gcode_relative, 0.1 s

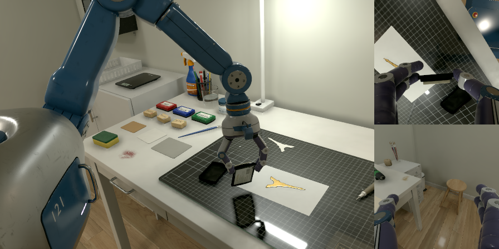R 595 -407 189, 91 -32 -27, -30 -95 10, 126, tips 0 -75 146, 12 74 147, -12 74 147. L 506 260 116, 4 -15 -99, -100 -8 -3, 52, tips 0 36 145, 12 -30 146, -12 -37 147. Camera 421 -389 579, -7 89 -45, 99 1 -12

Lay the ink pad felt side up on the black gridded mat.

T2 G91 G1 X-2.5 Y-6.9 Z-5.3 A1.4 B0.3 C0.2 S37.2
